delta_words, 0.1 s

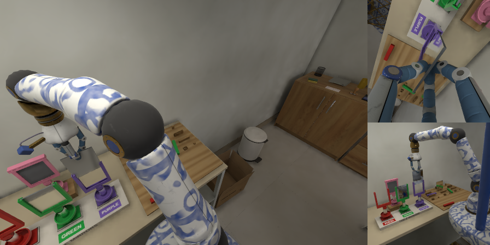R -362 428 339, 3 100 -2, -57 3 82, 1, tips 0 -10 146, 6 5 146, -6 5 145. Base. Camera 1618, 0 65 76, 100 0 0

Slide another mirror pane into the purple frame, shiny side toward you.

R left 1 down 20 tipaway 0 close 1t500512494i491493494m511492493
